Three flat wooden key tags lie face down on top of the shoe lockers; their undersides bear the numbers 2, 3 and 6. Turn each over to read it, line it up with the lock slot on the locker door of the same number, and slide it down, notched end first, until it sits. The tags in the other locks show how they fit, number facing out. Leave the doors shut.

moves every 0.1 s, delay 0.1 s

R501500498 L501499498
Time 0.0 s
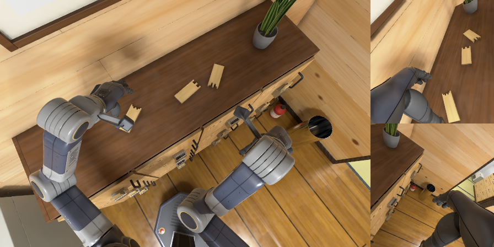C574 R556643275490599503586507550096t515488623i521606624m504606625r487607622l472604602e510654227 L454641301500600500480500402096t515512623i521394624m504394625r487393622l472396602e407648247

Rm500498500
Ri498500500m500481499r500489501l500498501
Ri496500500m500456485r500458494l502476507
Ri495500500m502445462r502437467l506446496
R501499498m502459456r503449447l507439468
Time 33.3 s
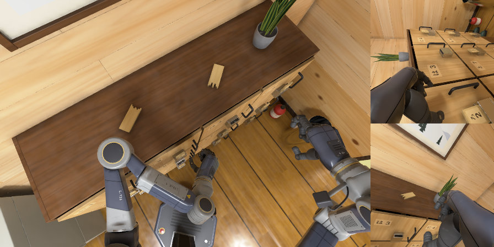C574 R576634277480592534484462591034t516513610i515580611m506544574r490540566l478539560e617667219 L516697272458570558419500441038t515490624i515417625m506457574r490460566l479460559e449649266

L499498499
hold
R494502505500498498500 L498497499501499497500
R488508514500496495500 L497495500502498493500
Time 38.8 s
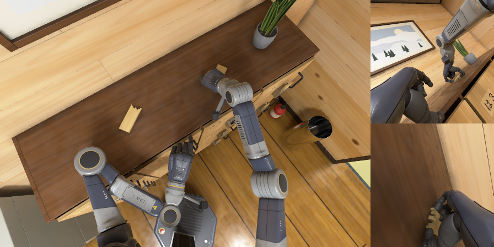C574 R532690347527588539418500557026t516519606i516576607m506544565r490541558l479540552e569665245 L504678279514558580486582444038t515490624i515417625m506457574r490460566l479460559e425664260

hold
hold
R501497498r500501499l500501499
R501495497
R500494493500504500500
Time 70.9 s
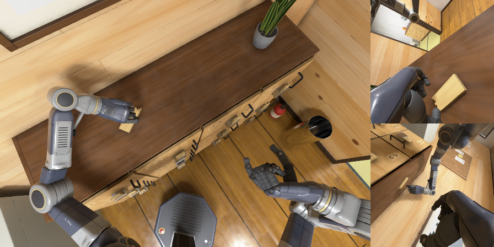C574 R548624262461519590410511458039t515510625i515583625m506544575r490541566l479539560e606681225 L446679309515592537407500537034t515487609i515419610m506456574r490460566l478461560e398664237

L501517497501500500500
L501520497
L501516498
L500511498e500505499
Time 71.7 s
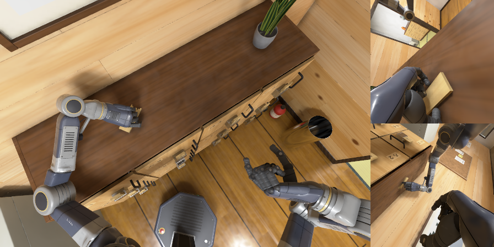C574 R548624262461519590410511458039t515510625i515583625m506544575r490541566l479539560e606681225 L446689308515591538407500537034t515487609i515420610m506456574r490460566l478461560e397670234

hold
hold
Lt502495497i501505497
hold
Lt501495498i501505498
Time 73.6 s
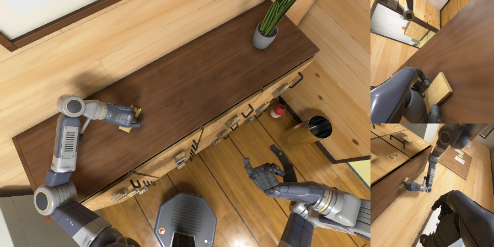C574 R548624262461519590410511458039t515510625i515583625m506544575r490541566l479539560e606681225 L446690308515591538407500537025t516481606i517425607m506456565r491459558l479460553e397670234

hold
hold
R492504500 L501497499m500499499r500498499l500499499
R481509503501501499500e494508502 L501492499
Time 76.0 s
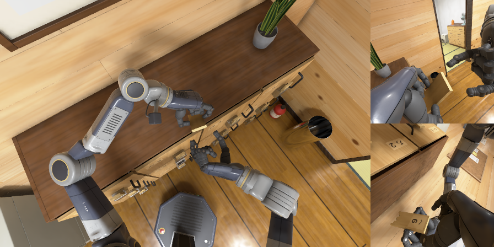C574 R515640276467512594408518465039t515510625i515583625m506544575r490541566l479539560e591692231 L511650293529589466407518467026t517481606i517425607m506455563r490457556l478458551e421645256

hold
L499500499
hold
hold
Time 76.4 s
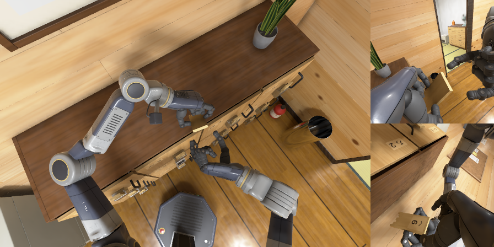C574 R515640276467512594408518465039t515510625i515583625m506544575r490541566l479539560e591692230 L511650293530589466408518466026t517481606i517425607m506455563r490457556l478458551e421645256

R500500502
R498501506500501501500
R496502511
R495502515501501501500
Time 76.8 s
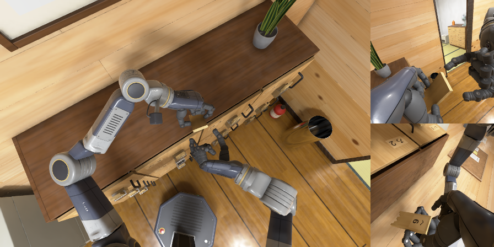C574 R514641278468512594408517466039t515510625i515583625m506544575r490541566l479539560e590692231 L511650293530589466408518466026t517481606i517425607m506455563r490457556l478458551e421645256

R496501514
R497501510
R498500506
R499500502
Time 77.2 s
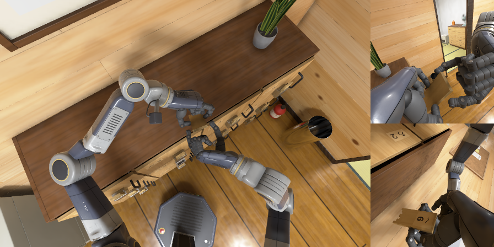C574 R512642284468512594407517467039t515510625i515583625m506544575r490541566l479539560e588693231 L511650293530589466408518466026t517481606i517425607m506455563r490457556l478458551e421645256

R500499500
hold
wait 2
Rt500504500i500495500
hold
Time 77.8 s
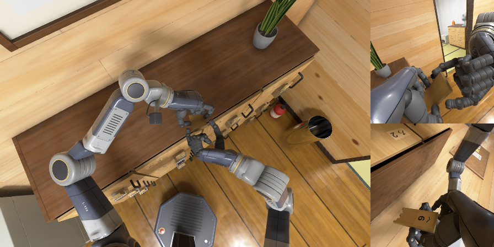C574 R512642285468511594407517467039t515510625i515583625m506544575r490541566l479539560e588692231 L511650293530589466408518466026t517481606i517425607m506455563r490457556l478458551e421645256

Rt500504500i500495500
Rt500504500i500495500
Rt500504500i500495500
Rt500504500i500495500
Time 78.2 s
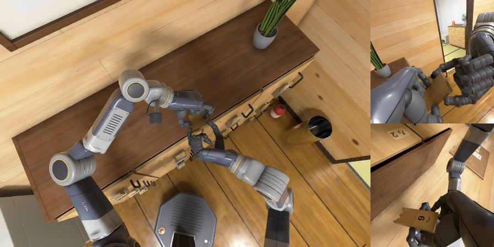C574 R512642285468511594407517467031t515514625i515577625m506544575r490541566l479539560e588692231 L511650293530589466408518466026t517481606i517425607m506455563r490457556l478458551e421645256

Rt500504500i500499500
Rt500504500
Ri500495499m500500499r500500499
Rt501508499i501489498m500500497r500500497l500500498
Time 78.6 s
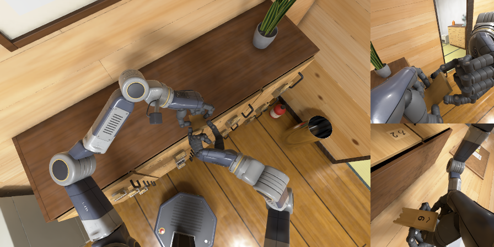C574 R512642285468511594407517467027t515518625i515576626m506544575r490541566l479539560e588692231 L511650293530589466408518466026t517481606i517425607m506455563r490457556l478458551e421645256

Rt501513498i502484497l500500497
Rt501514497m500500497r500500497
Rt501515497i502484497m500500497r500500497l501500497
Rm500500497r500500497
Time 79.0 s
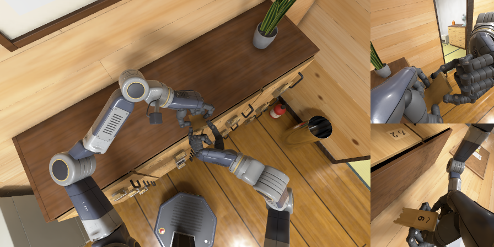C574 R512642285468511594407517467025t515519625i516573625m506544571r490540563l479539557e588692231 L511650293530589466408518466026t517481606i517425607m506455563r490457556l478458551e421645256

Ri501484497m500500497r500500497l501501498
Rm500500497r500500497l500500498
hold
Rm500500497r500501497l500500498 Lt500498500i500503499
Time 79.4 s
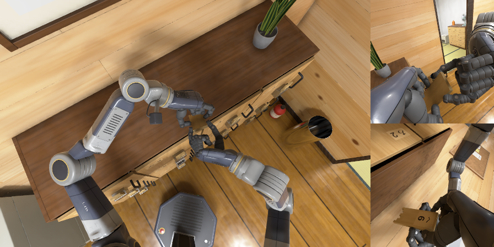C574 R512642285468511594407517467025t515519624i515573625m506544568r490540560l479539554e588693231 L511650293530589466408518466026t517481606i517425607m506455563r490457556l478458551e421645256

Lt500501500i500501500
Rm500500497l500501499 Lt499502500i500498500
Lt498503501i500497500
Rm500501498r499501499l500501499 Lt499504503i499496502
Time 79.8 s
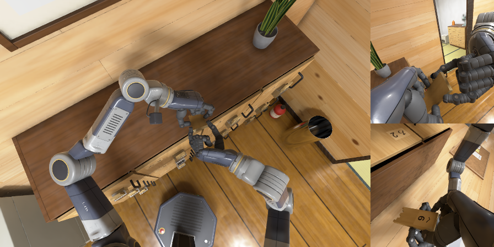C574 R512642285468511594407517467025t515519624i515573625m506544564r490541557l479540552e588692231 L511650293530589466408518466027t517482607i516424608m506455563r490457556l478458551e421645256

Li499497503m500501502r500501501l500501501
Lm500501505r500501502
Rr500501499l500501499 Lt500501500i500499501m500500506r500502506l501502505
R501500494 L496493499m500500506r500501504l501501504
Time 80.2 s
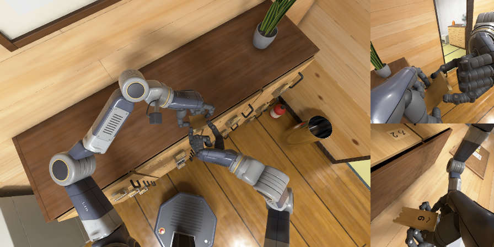C574 R512642285468511594407517467026t515519624i515573625m506545563r490542556l478541551e588692231 L511650293530589466408518466033t516486609i515420610m506455565r490458556l478459551e421645256

R504499487 L489481502t499501500m500500505r500503504l501502504
R506507480499499500500 L481480496m500501505r500501505l500501504
R506523475497497501500 L475493483l500500504
R506537475495496502500 L477502481
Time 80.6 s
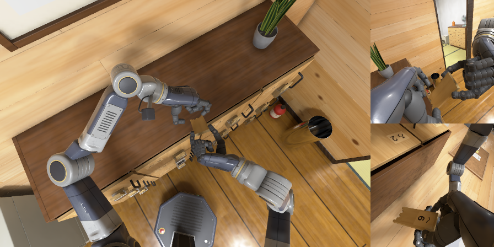C574 R514643281468512594407517466026t515519624i515573625m506545563r490543556l478542551e589694230 L506645293530589466408518466034t515487609i516420610m506456572r490461562l479461557e420643255

R504545478495495503500 L489502489r500500502
R504550482494494503500 Lr500500501
R505552484493494502500
R505551484494494502500
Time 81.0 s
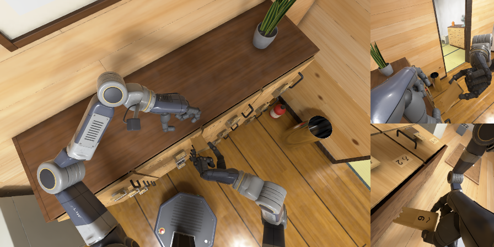C574 R515662271460518590410510458026t515519624i515573625m506545563r490543556l478542551e588713214 L500645288530589466408518466034t515487609i516420610m506456574r490460566l478461559e414645252

R504551483494494502500
R504551482494494502500
R503550482493494502500t499514498
R503550482493494502500 L499499498
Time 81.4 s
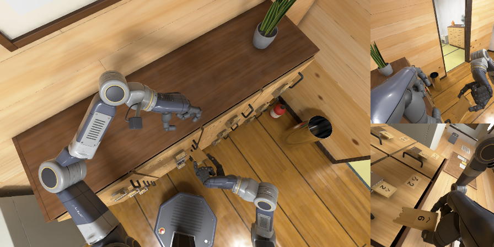C574 R517685264452524584414503450026t515519624i515573625m506545563r490543556l478542551e580727190 L501645288530589466408518466034t515487609i516420610m506456574r490460566l478461559e414645252

R504551483494494502500
R504552484494494502500t501515497i502485497
R503552485493494502500
R501551486492494501500
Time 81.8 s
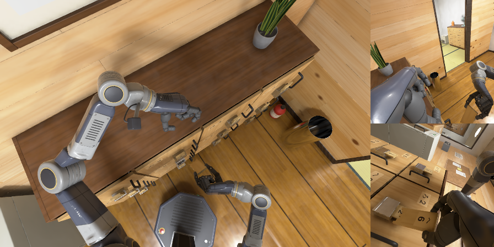C574 R518708257443529577419495442026t514518625i515572625m506545563r490543556l478542551e565733171 L500645288530589466408518466034t515487609i516420610m506456574r490460566l478461559e414645252

R498551490492495499500
R495552496492497496500
R491551501491498494500
R487549508490500492500
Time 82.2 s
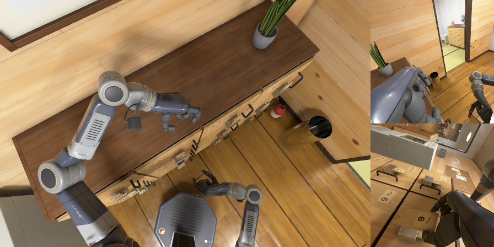C574 R517732253438538569423489437026t514518624i515573625m506545563r490543556l478542551e558732164 L500645288530589466408518466034t515487609i516420610m506456574r490460566l478461559e414645252

R483546514489501489500
R479542519489502487500
R477539524489503486500
R476536527490504486500e529494545
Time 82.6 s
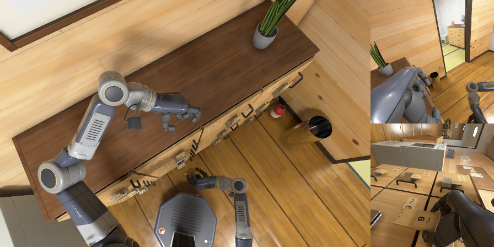C574 R509754258446558562421491440026t514518624i515573625m506545563r490543556l478542551e565733171 L500645288530589466408518466034t515487609i516420610m506456574r490460566l478461559e414645252

R476532528492504487500e523490550
R479526526494503490500e512488547
R483520522497502495500e503489537
R489514515t503515497e499492524
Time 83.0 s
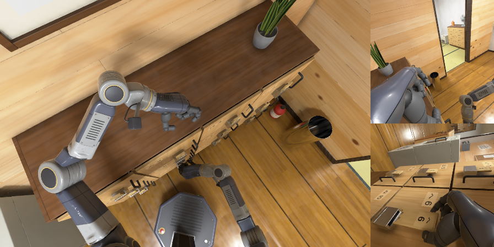C574 R500770270462574555417499444026t514518624i515573625m506545563r490543556l478542551e574729191 L500645288530589466408518466034t515487609i516420610m506456574r490460566l478461559e414645252

R495509506
R499504501
hold
hold
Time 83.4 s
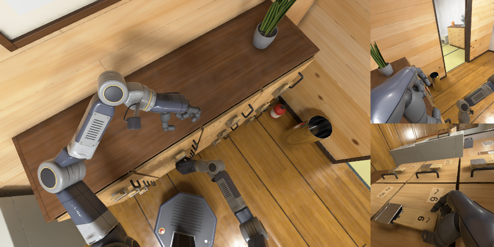C574 R496775274463575555417500445026t516518624i515573625m506545563r490543556l478542551e573727197 L500645288530589466408518466034t515487609i516420610m506456574r490460566l478461559e414645252

R500499499
hold
hold
R500500499t500515498
R500501499
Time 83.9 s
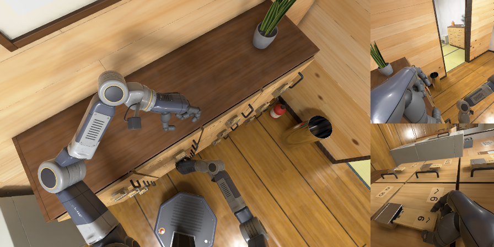C574 R496775275463575555417500445026t516518624i515573625m506545563r490543556l478542551e573727197 L500645288530589466408518466034t515487609i516420610m506456574r490460566l478461559e414645252

hold
R501500499
hold
hold
hold
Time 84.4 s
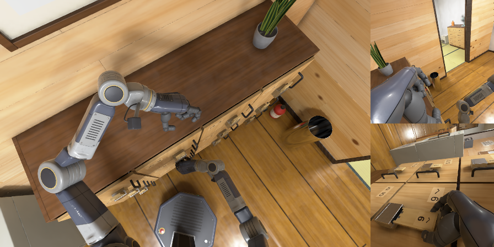C574 R496776275463575555417500445026t515518625i515572625m506545563r490543556l478542551e573727198 L500645288530589466408518466034t515487609i516420610m506456574r490460566l478461559e414645252

R501500499
R501501498
R500501498
R500501499
R501502499
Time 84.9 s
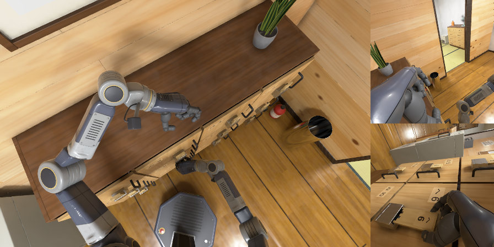C574 R496776275463575555417500445026t515518625i515572625m506545563r490543556l478542551e573727198 L500645288530589466408518466034t515487609i516420610m506456574r490460566l478461559e414645252

R501502499
R501503499
R500503499
R500502499
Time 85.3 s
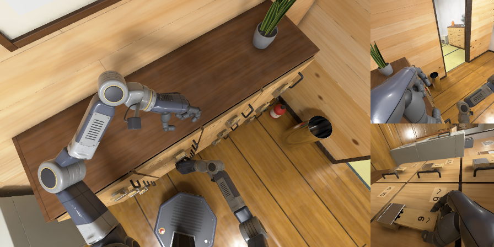C574 R496778275463575555417500445026t515518625i515572625m506545563r490543556l478542551e572727198 L500645288530589466408518466034t515487609i516420610m506456574r490460566l478461559e414645252

R501502499
hold
hold
hold
R501502498
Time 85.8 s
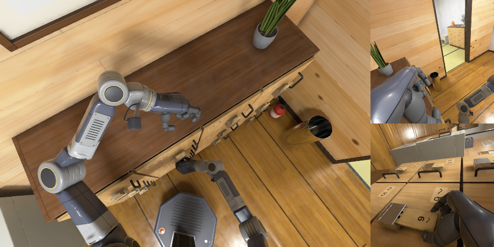C574 R496779275463575555417500445026t515518625i515572625m506545563r490543556l478542551e572727198 L500645288530589466408518466034t515487609i516420610m506456574r490460566l478461559e414645252

R501506498
R500510498
R500513499
R501514499501500500500
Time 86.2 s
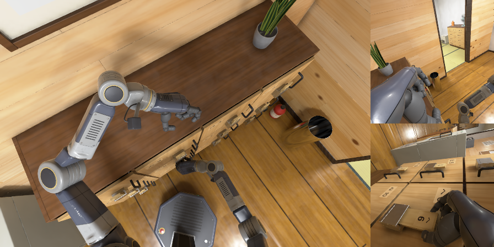C574 R496782275463575555417500445026t515518625i515572625m506545563r490543556l478542551e572727198 L500645288530589466408518466034t515487609i516420610m506456574r490460566l478461559e414645252

R501513498
R500511498
R501509499
R501506499
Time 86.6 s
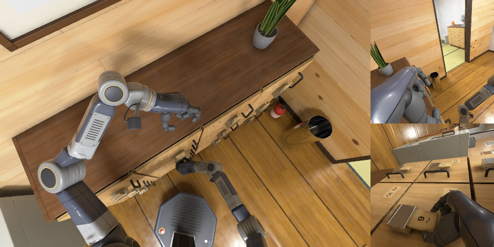C574 R496788275463575556417500445026t515518625i515572625m506545563r490543556l478542551e571727199 L500645288530589466408518466034t515487609i516420610m506456574r490460566l478461559e414645252

R501503498
R501501499
hold
hold
Rt500512498i501489498
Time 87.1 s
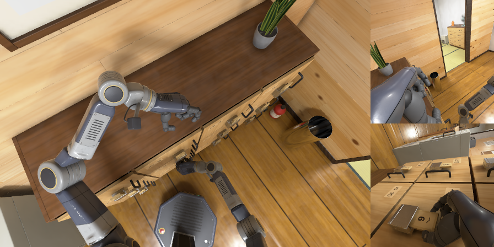C574 R496789275463574556417500445026t515518625i515573625m506545563r490543556l478542551e570727199 L500645288530589466408518466034t515487609i516420610m506456574r490460566l478461559e414645252

Rt500504500i500496500
Rt500499500i500501500
R500500498t501498500i501502500
Rt501497500i501503500
Rt500496500i500504500
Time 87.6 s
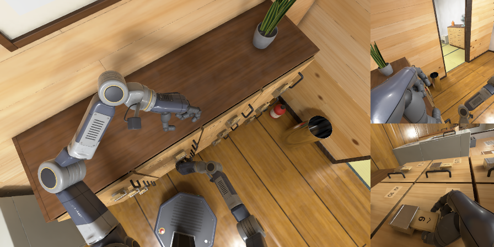C574 R496790274463575556417500445029t514516625i515575626m506545563r490543556l478542551e570727199 L500645288530589466408518466034t515487609i516420610m506456574r490460566l478461559e414645252

Rt500493500i500508500m500499505r500500503l500499503
Rt500495500m500499506r500499504
Rm500500506r500498507l501498506
Rm500500506r500499504l501499503
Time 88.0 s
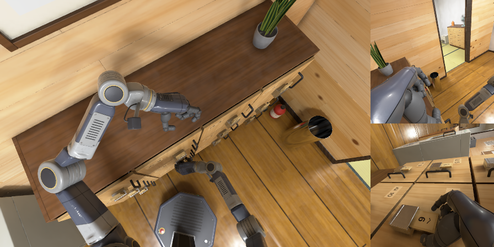C574 R496790274463575556417500445038t515510625i515582626m506544567r490542559l478540553e570727199 L500645288530589466408518466034t515487609i516420610m506456574r490460566l478461559e414645252

Rt501500500m500500505r500500504
R502496498m500499504r500500502l500500502
R503492496t500501500m500500502r500500502
R504488493r500500502
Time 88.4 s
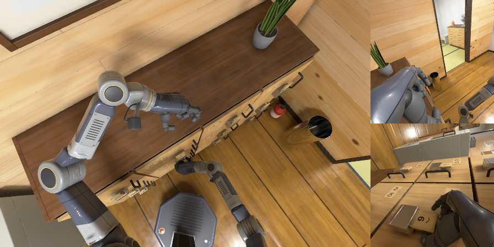C574 R497789274463575556417500445039t515510625i515583626m506543573r490541564l478539557e570727199 L500645288530589466408518466034t515487609i516420610m506456574r490460566l478461559e414645252

R506485490l500500502
R510483484r500499501
R514484476r500499501
R518485471l501500501
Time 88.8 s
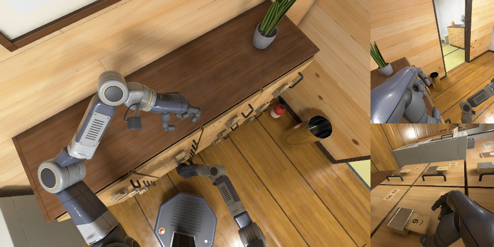C574 R500782269463574556417500445038t515510625i515583626m506544574r490541566l478539559e572729192 L500645288530589466408518466034t515487609i516420610m506456574r490460566l478461559e414645252

R519487470
R515489475
R511492482
R506497490
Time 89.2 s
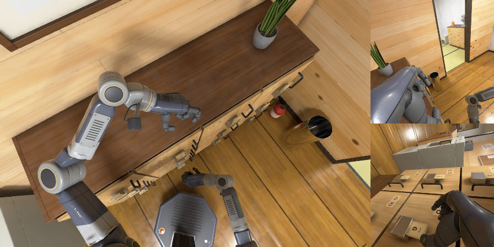C574 R507777258463574556417500445038t515510625i515583626m506544574r490540566l479539560e568732175 L500645288530589466408518466034t515487609i516420610m506456574r490460566l478461559e414645252

hold
R501500499
hold
hold
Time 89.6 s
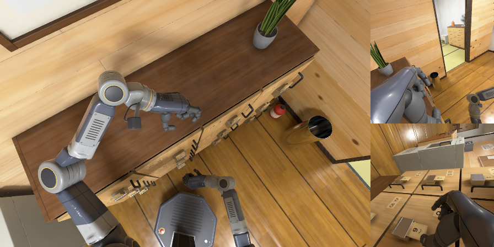C574 R508776257463575556417500445038t515510625i515583626m506544574r490540566l479539560e566733172 L500645288530589466408518466034t515487609i516420610m506456574r490460566l478461559e414645252

hold
hold
hold
hold
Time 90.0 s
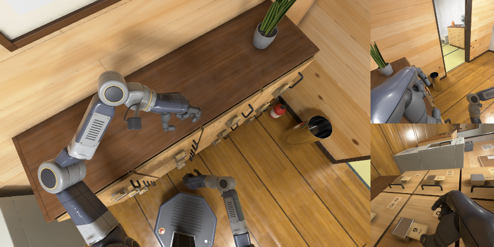C574 R508776256463575556417500445038t515510625i515583626m506544574r490540566l479539560e566733172 L500645288530589466408518466034t515487609i516420610m506456574r490460566l478461559e414645252

hold
hold
hold
hold
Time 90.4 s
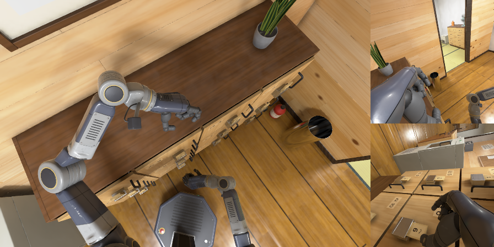C574 R508776256463575556417500445038t515510625i515583626m506544574r490540566l479539560e566733172 L500645288530589466408518466034t515487609i516420610m506456574r490460566l478461559e414645252

done
